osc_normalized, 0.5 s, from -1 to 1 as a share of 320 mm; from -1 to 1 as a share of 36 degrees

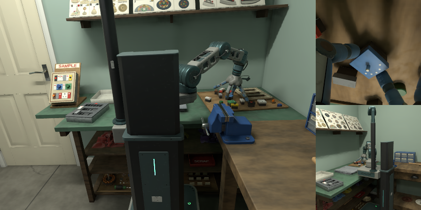R 508 -481 39, 13 17 -98, -80 60 0, 44, tips 0 -31 158, 124 0 138, 0 32 158, -124 0 139. Base. Camera -894 -99 539, 92 10 -37, 8 -100 -6

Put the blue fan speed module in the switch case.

[0.000, 0.000, 0.005, 0.000, 0.000, 0.000, 0.70, 0.000, 0.053, -0.023, -0.023, 0.000, 0.020, 0.000, -0.064, -0.036, 0.023, 0.000, 0.021, 0.000, 0.000, 0.000]
